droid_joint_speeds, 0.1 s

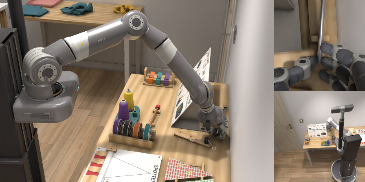R joints -31 70 -35 81 78 40 -47, 788 154 33, 39 23 -89, 90 -31 31, 7, tips 0 -16 176, 30 10 177, 0 14 179, -30 10 178. Torso joints 900. Base. Camera 416 -1146 1010, 0 86 -51, 100 1 1

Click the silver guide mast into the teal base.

[0.09, -0.03, 0.02, 0.04, -0.03, 0.04, -0.14, 0.98, 0.000, 0.000, 0.000, 0.000, 0.002, 0.009, 0.000, 0.000, 0.000, 0.000, 0.000, 0.000, 0.000, 0.000, 0.000, 0.00]
